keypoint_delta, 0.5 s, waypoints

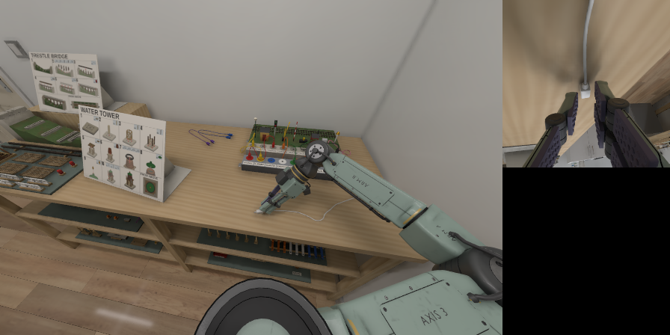R 54 494 340, -61 77 -19, 11 -16 -98, 18. Base. Camera 533, 0 68 73, 100 0 0

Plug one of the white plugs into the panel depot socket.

R490513498500499501500499501 B500500500
